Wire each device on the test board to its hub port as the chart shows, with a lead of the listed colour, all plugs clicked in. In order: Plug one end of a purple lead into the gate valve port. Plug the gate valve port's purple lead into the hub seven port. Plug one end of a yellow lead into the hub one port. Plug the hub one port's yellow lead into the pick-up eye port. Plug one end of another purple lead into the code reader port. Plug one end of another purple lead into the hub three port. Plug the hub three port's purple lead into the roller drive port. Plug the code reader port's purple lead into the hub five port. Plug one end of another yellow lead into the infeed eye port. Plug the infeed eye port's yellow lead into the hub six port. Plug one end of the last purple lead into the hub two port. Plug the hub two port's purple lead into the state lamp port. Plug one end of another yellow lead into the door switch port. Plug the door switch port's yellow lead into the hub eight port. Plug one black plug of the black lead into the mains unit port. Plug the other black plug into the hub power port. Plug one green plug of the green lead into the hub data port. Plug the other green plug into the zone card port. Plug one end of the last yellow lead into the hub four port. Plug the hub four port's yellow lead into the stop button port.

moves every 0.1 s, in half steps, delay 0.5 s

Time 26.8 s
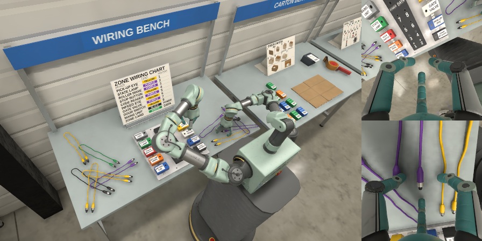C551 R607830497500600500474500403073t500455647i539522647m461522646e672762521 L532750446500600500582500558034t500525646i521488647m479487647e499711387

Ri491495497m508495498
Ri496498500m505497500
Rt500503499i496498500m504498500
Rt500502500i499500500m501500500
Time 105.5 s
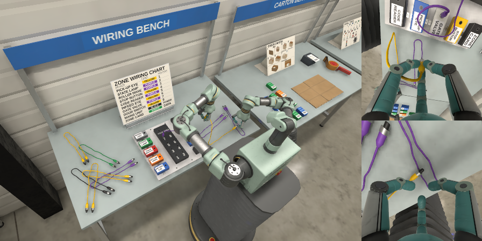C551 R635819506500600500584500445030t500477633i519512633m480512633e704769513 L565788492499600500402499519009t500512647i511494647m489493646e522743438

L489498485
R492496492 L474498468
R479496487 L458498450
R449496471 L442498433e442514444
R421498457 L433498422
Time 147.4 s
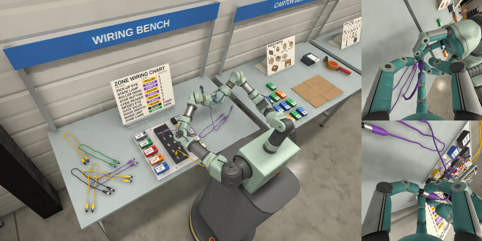C551 R589798537447577463437436456013t500485631i513507631m487507631e670780517 L584790534566556550546417532034t500525647i522487647m479487646e527774438

Lt500494500
Lt500494500i496503500m504503500
Lt500494500i496502500m504502500
Lt500494500i495502500m504502500
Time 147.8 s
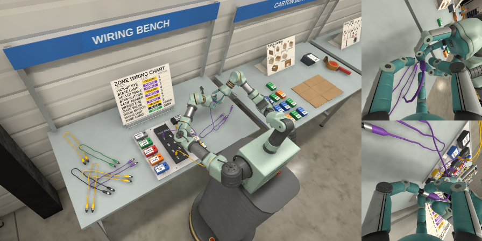C551 R589798537447577463437436456013t500485631i513507631m487507631e670780517 L585791534566556550546417532034t500525647i522487647m479487646e528775438

Lt500499499i495502500m504502500
Li495503500m504502500
R500496496 Lt500501499i495503500m504502500
Li495503500m504503500
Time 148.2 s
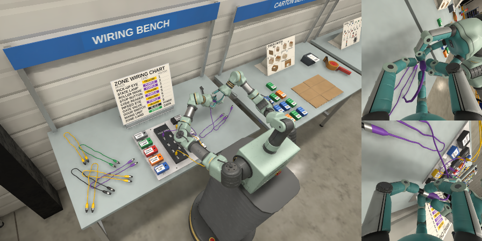C551 R589798537447577463437436456013t500485631i513507631m487507631e670780517 L585791534566556550546417532023t500518647i518490647m483490646e528775438

Li495503500m501500500
Lt500495498i495503497m505503497
Lt500489495i488507492m514507492
Lt500484492i483510487m519511487
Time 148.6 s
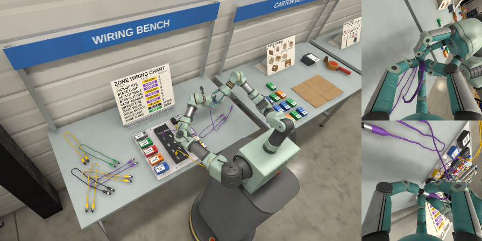C551 R589798537447577463437436456013t500486631i513507631m487507631e670780517 L585791534566556550546417532013t500516647i512493647m487493647e528775438

Lt500488494i486508490m515509490
Li487508491
Lm514509491
hold
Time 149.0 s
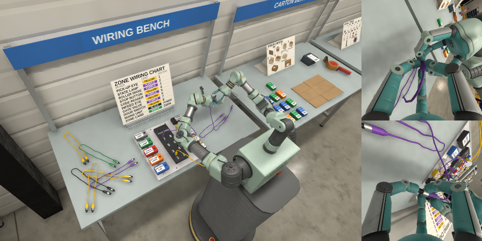C551 R589798537447577463437436456013t500486631i513507631m487507631e670780517 L584791534566556550546417532010t500516646i509495647m488494647e528775438

hold
Lt500488494i486509491m515510490
Lt500487494i486509490
Li485509490m516510490
Lt500487493m516511489
Ri485496490m515495490 Lt500486493i484510489
Lm517511489
Lm517512488
Lt500485492i483510488
Rt500503498i489496493m511496493 Li483511488m518512487
Rt500501499i496499498m504499498
Rt500499500i501500500m499500500 Lt500484492i482511487m519513487
Rt500498500i502501500m498501500
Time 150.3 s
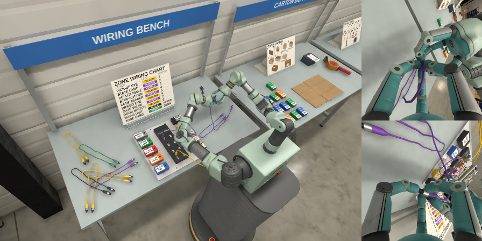C551 R589798537447577463437436456013t500486631i513507631m487507631e670780517 L585792534566556550546417532008t500515646i509495646m490494646e528775438

Rt500497500i503502500m498501500 Lt500484491m519513486
Rt500496500i503502500m497502500
Rt500495500i504503500m495503500
Rt500495501i504502501m496503501
Rm498502501
hold
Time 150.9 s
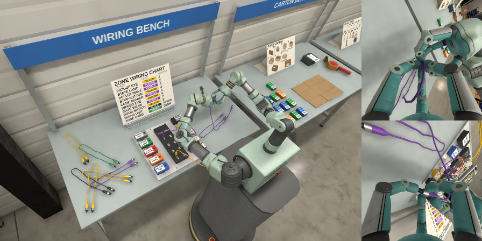C551 R589798537447577463437436456017t500484631i514508632m485508632e670780517 L585792534566556550546417532008t500514646i508495646m490494646e528775438

hold
hold
hold
hold
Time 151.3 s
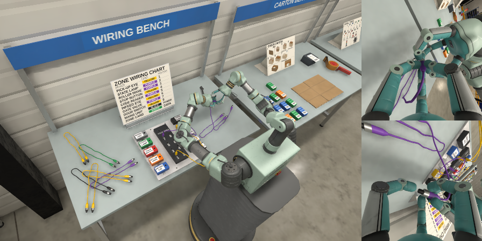C551 R589798537447577463437436456027t500479631i518511632m481511632e670780517 L585791534566556550546417532008t500514646i508495646m490494646e528775438

R501496497
R507494501
R514492507 L498496494
R529490512507492501500 L491490489498500501500i482512487m519514486
R540492514516482502500t500496500i503502500m497502500 L483484481496496500500e492498497
R550500505535460505500t500489503i511506504m489506504 L478478472479486496500
R553510493551438507500t500486508i517510513m482510513 L474478463460472493500
R554520480563416506500t500484513i515509513 L476480458437454489500
R553524471568402507500i510506509m490505509 L479486455422438489500
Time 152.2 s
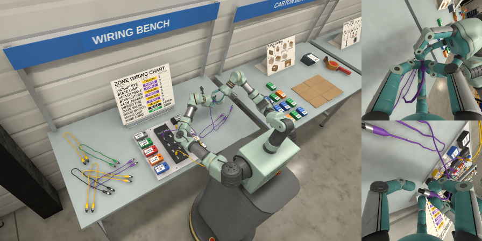C551 R590797538447577463437436456029t500477632i520511632m480512633e672779517 L584791534566556550546417532008t500514646i508495646m490494646e527775437

R553528467569394504500 L485490454413426488500
R553530467565390501500e541476500 L485492454410416492500
R553532467562386498500t500499500 L488492455413410495500
R552534468557384496500t500498500 L488492455417404498500
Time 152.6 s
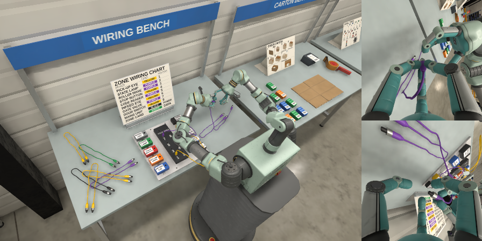C551 R598798539453581467450444434057t500465638i533519641m467519641e679775518 L581789530564560548541421545008t500514646i508495646m490494646e524772436

R546536470553382491500 L488494455422400500500
R542540472547380489500 L488494455428396504500
R539546473541378485500 L487496453432394509500
R533550475535380481500 L487494453438390513500i483512487m518515486e532452526
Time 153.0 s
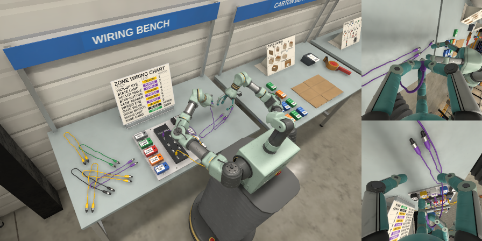C551 R607803535467591476498474404072t500457646i539522647m461522647e686771518 L578789523551577539511449585008t500514646i508495646m490494646e523762438

R530548479531390481500 L490496454444388517500
R525544483525404481500 L488496455450388521500
R516530487516432487500 L489496459458392524500
R510516492509458490500 L490496461465400525500
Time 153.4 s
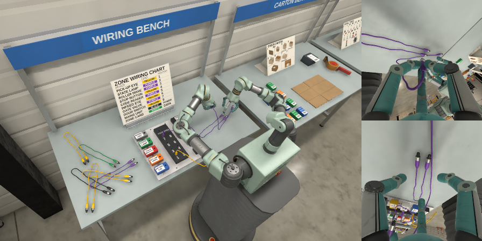C551 R613809532480597486549497413073t500456646i539522647m461522647e690767518 L576789517536589528469483593008t500514646i508495646m490494646e524755440

R504506494 L494494470474424521500
R502500495501492497500 L495496478485448515500
hold
L497498493497488503500
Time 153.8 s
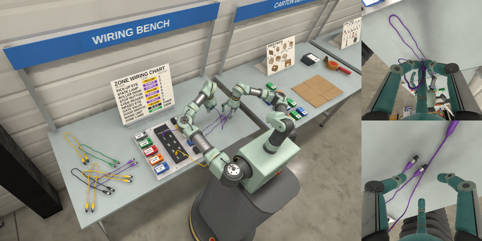C551 R619817529496600496590502456073t500456646i539522647m461522647e690764519 L574789511517598514422504563008t500515646i508495646m489495646e529748444

hold
hold
hold
R502500499
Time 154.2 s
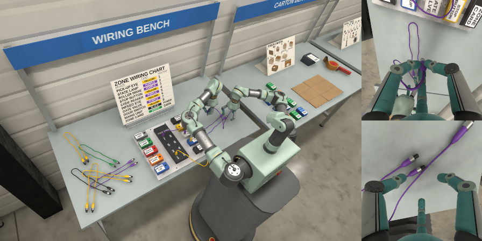C551 R620819528500600500596500473073t500456646i539522647m461522647e690763519 L572788506501600502402501521008t500515646i508495646m489495646e533742446

R506506504
R511520511500498500500
R516534517
R516544517500496500500
R514548512 Lt499483491i484512488
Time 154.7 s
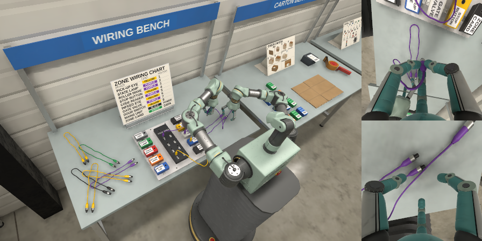C551 R620819528500600500596500474073t500456646i539522647m461522647e690763519 L572788505500600500401500516008t500515646i508495646m489495646e534742447

R507542506
R501534502
R493522503
R485512506
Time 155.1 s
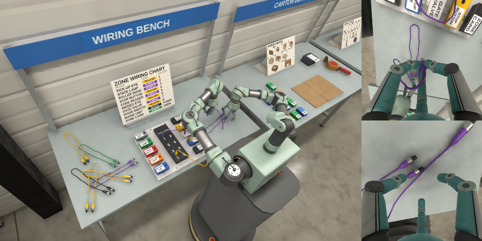C551 R622822530500600499597500474073t500456646i539522647m461522647e691764518 L572788505500600500401500516008t500515646i508495646m489495646e534742447

R478504509
R475500513
R479498511
R483498507
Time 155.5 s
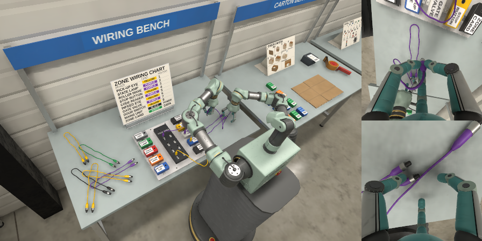C551 R623829532500600499597500475073t500456646i539522647m461522647e692767518 L572788505500600500401500516008t500515646i508495646m489495646e534742447

hold
hold
hold
Rt500505495i496498496m504498495 Lt499483491i484511489
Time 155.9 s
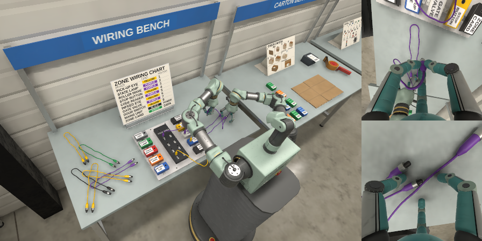C551 R620831534500600499597500475073t500456646i539522647m461522647e688768518 L572788505500600500401500516008t500515646i508495646m489495646e534742447

Rt500509491i490494487m511494486
Rt500512488i489494487m511494487
Rt500512491i490494491m510495491
Ri491495496m509495497
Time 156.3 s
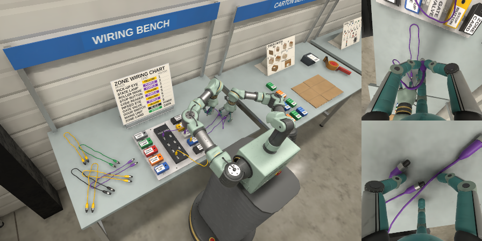C551 R619831535500600499597500475073t500456646i539522647m461522647e687768518 L572788505500600500401500516008t500515646i508495646m489495646e534742447

Ri493496499
Rt500502499
Rt500504500
Rt500495501i497498498m503498498
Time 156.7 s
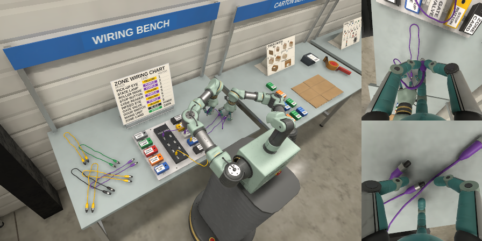C551 R618831535500600499597500475049t500467636i528516635m472516634e687768518 L572788505500600500401500516008t500515646i509495646m489495646e534742447

Rt500503498i492496496m507496496
Rt500502499i498499499m502499499
R499498498t500508497i496498498m504498498
Rt500502500i504502502m496502502
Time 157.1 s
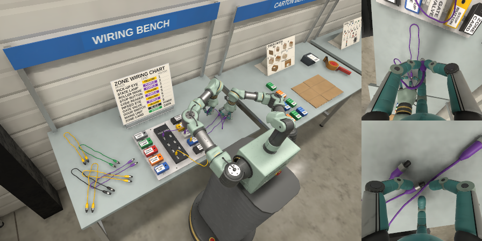C551 R618831535500600499597500475034t500473633i521512633m480512633e687768518 L572788505500600500401500516008t500515646i509495646m489495646e534742447

R499500498t500501501m496502502
Lt499483491i485511490
Lt499483491m519515485
R500500496
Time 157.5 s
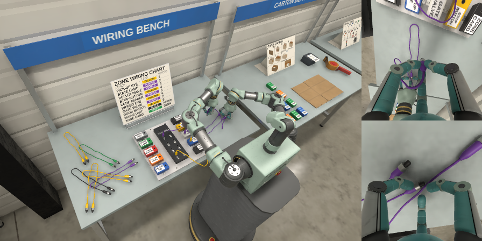C551 R618831535500600499597500475025t500475632i516510631m484509630e687768518 L572788505500600500401500516008t500515646i509495646m489495646e534742447

hold
hold
hold
R499500498
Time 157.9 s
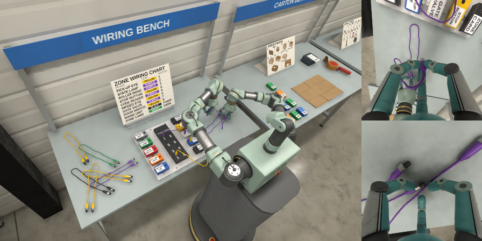C551 R618831535500600499597500475028t500477632i519511632m481511632e687768518 L572788505500600500401500516008t500515646i509495646m489495646e534742447

hold
R499504498
R499508498
R499512498
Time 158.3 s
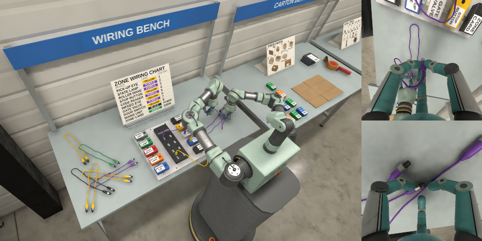C551 R618831535500600499597500475029t500477633i520511632m480511632e687768518 L572788505500600500401500516008t500515646i509495646m490495646e534742447

R497512499
R497508499
Lt499483491
Lt499483491
Rt500505500i497498501m503498500 Lt499483491
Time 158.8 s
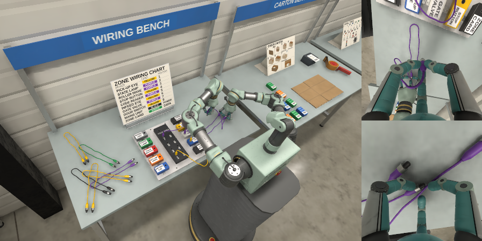C551 R618832535500600499597500475029t500477633i520511632m480511632e687769518 L572788505500600500401500516008t500515646i509495646m490495646e534742447

Rt500506500m504498500 Lt499483491
Ri496497501m504498500 Lt499483491
Rt500499500i500499500m504498500 Lt499483491
Rt500501498i497498498m503498498 Lt499483491i486511490
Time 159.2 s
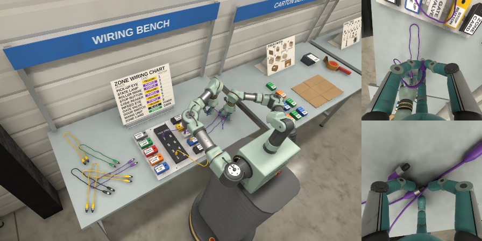C551 R618834535500600499597500475029t500477633i519512632m480511632e686770518 L572788505500600500401500516008t500515646i509495646m490495646e534742447

Rt500505496i493495495m507496495 Lt499483491
Rt500510495i488493493m511494492 Lt499483491
Rt500511494i487492491m513492490 Lt499483490
Rt500506497i493496496m509494494 Lt499483490
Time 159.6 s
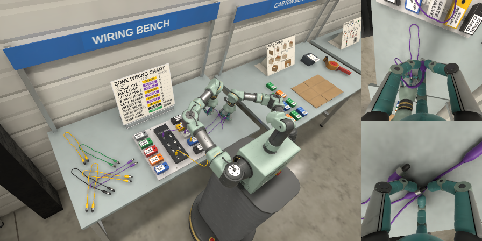C551 R618834535500600500597500475023t500482633i518511633m483510633e686770518 L572788505500600500401500516008t500515646i509495646m490495646e534742447

Rt500504499i498498500m505495497 Lt499483490
Rt500505498i497498499m506494496 Lt499483491
Ri496498499 Lt499483491
Ri496498499m506495496 Lt499483491
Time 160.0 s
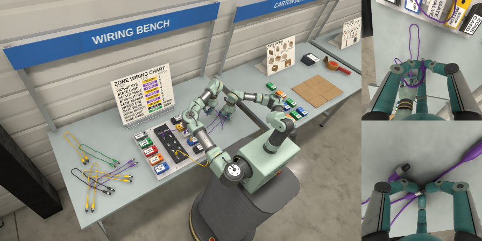C551 R618835535500600499597500475016t500484631i512508629m486510632e686770518 L572789505500600500401500516008t500515646i509496646m490495646e534742447

R501488497t500505498i498499500m505495498 Lt499483491
R501478497t500504498i499499500m504496498 Lt499483491
R501460497t500503499i500499500m503496498e497490503 Lt499483490
R498450496t500504498m504496497 Lt499483490i486510490
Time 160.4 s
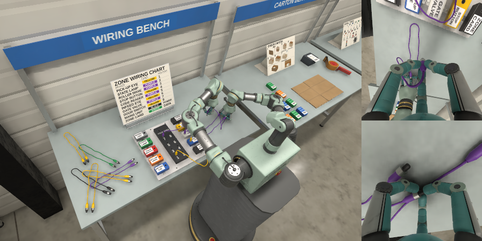C551 R618834535500600499597500475012t500485631i510506629m488509631e686770518 L572788505500600500401500516008t500515646i509496646m490495646e534742447

R498450496t500506497i496497498m507494495 Lt499483490
R498460496t500507496i494497497m509493494 Lt499483491
Rt500507496 Lt499483491
Lt499483491
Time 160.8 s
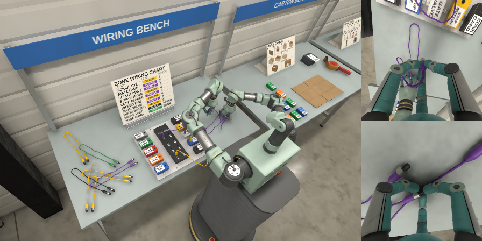C551 R618833535500600499597500475012t500485632i510506630m487509632e687769518 L572788505500600500401500516008t500515646i509496646m490495646e534742447

R501494497m508494494 Lt499483491m519516485
Lt499483491
Ri496497497m507494495 Lt499483491
Lt499483491
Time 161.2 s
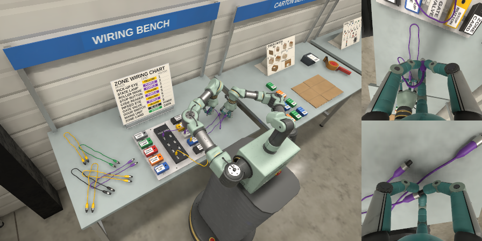C551 R618827535500600500597500475011t500485632i510506630m488509632e687767519 L572788505500600500401500516008t500515645i509496646m490495646e534742447

Lt499483491
Ri496498498m506494495 Lt499483491
R498496496 L500496494t499483491
R497490493499500503500t500506497 L496498486t499483491
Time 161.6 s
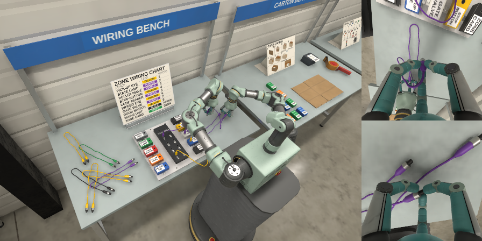C551 R618826535500600499597500475011t500485632i510506630m488509632e687766519 L572788505500600500401500516008t500515646i509496646m490495646e534742447

R492478486496502506500 L491498473t499483491
R479448470489506515500 L479500439t499483491
R465420452482508525500 L466502403t499483491
R449396430475512534500 L456504369t499483491
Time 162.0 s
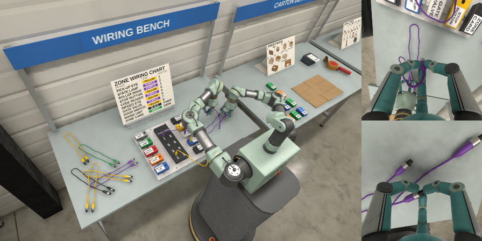C551 R618826535500600499597500475011t500485632i510506630m488509632e687766519 L572788505500600500401500516008t500515646i509496646m490495646e534742447

R438388413470512538500 L447506347t499483491i486510491
R426402399467514542500 L444506335t499483491e397534402
R416422386465514541500 L443508331t499483491
R407444376463514541500t500507495i495497496m507493494 L447514340t499483491
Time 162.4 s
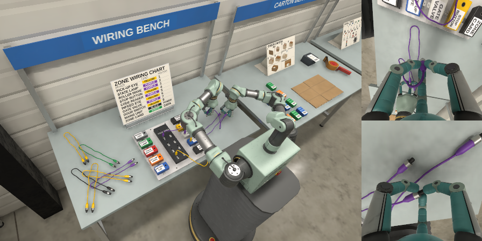C551 R617822533496600497597503474011t500485632i510506630m488509632e688765519 L571789501500600500401500516008t500515646i509496646m490495646e528743443

R403458371463514541500t500508495i494496496m508492493 L450522354t499483491
R408466378466512538500 L461540384t499483491
R420472390468510533500t500508495m509492493 L474558416t499483491
R443478420478508524500 L484572446t499483491
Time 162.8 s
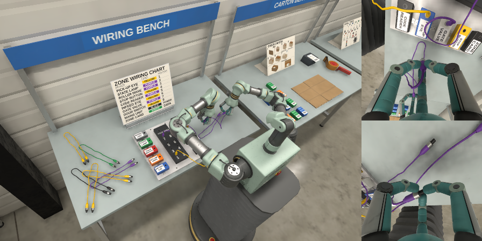C551 R606806520476596483592517466011t500485632i510506630m488509632e688767519 L563790478500600501401500516008t500515646i509496646m490495646e512747428

R464486450485504515500t500507495i495498497m507493494 L491578469t499483491
Rt500506496i497498498m506493495 L497568482t499483491
R495496489i497498499m506494496 L499552492t499483491
R500498494i497498498 L500530496t500484492i480511486m520511486
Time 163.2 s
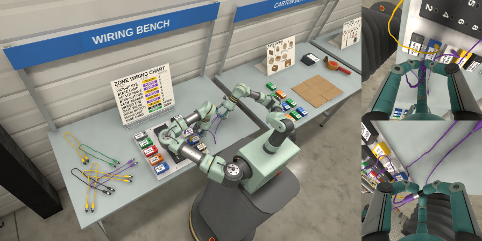C551 R592800501455584469585528456011t500486632i510505629m488509631e682778517 L556794457500600501401500516008t500515646i509496646m490495646e502753414

Ri496498498m506493495 L501516497
hold
hold
hold
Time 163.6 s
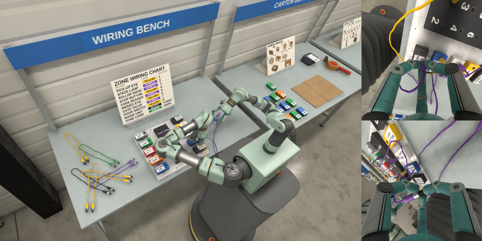C551 R585798493448577463581531451011t500486632i510506629m488509631e680782515 L554804452500600500401500516008t500515646i509496646m490495646e500760410

hold
hold
hold
hold
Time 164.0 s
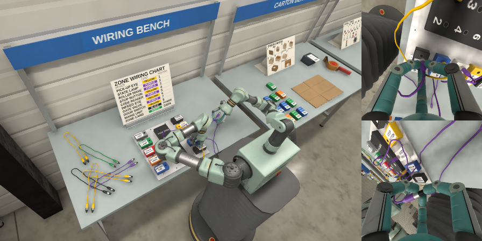C551 R585798492448577463581531451011t500485632i510506630m488509632e679782515 L554808452500600500401500516008t500515646i508495646m490494646e500762409

R502498499 L502496499
hold
hold
hold
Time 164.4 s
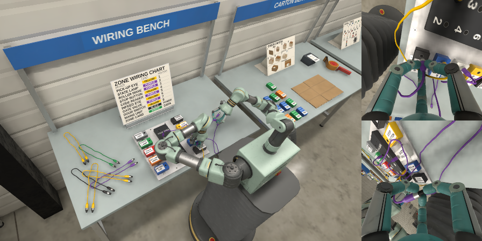C551 R585798492448577463581531451011t500485632i510506630m488509632e679782515 L554809452500600500401500516008t500515646i508495646m490494646e500762409

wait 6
L501500497
L501502497
L503506497499500503500
L505512496500500504500
L507516495499500507500
L505520496499500507500
L505522496
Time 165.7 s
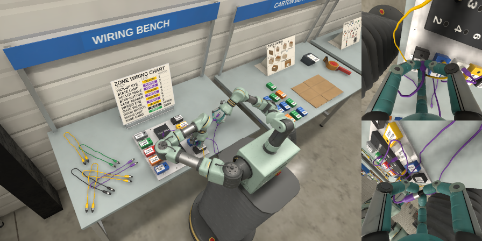C551 R585798492448577463581531451011t500485632i510506630m488509632e680782515 L554808452500600500401500516008t500515646i508495646m490494646e501762409

L503522497500500504500
L501522497
L501522497
L501522497
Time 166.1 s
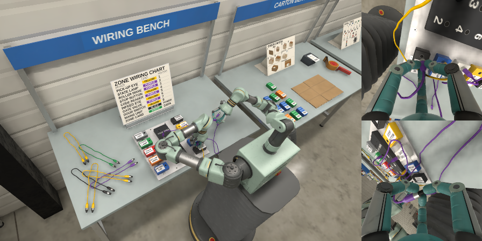C551 R585798492448577463581531451011t500485632i510506630m488509632e680782515 L555810452498600500401498516008t500515646i508495646m490494646e501763410

L501522497
L501524497
L501524497
L498524496
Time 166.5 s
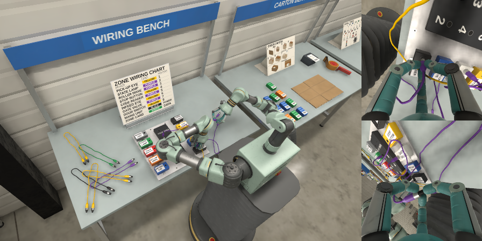C551 R585798492448577463581531451011t500485632i510506630m488509632e680782515 L555814452495600499401496516008t500515646i508495646m490494646e502765411

hold
Rt500505497i497497498
hold
hold
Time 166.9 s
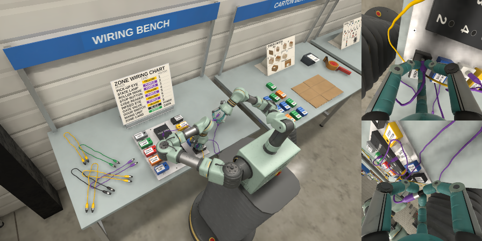C551 R586798492448577463581532451011t500485632i510506630m488509632e680782515 L555816452495600500401495516008t500515646i508495645m490494645e502766411

L499512498
L499510498
L499504498
L499498498
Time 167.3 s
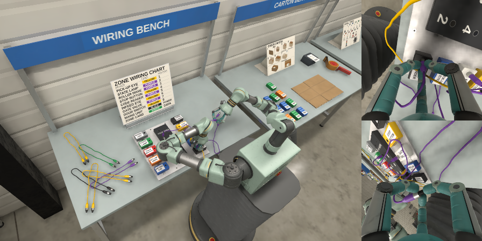C551 R586798492448577463581532451011t500485632i510506630m488509632e680782515 L555817452495600500401495516007t500515646i508495645m490494645e502767410

L499494498
L501492497
L501492497
L501492497
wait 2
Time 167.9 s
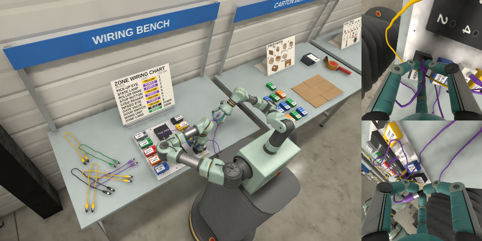C551 R585798492448577463581531451011t500485632i510505630m488509632e679782515 L555817452495600499401495516008t500515646i508495645m490494645e502766411

Lt500486492i483510488m517510488
Lt500493497i494504495m508505495
Lt500503500i506497500m496498500
Lt500506501i510495501m492496501
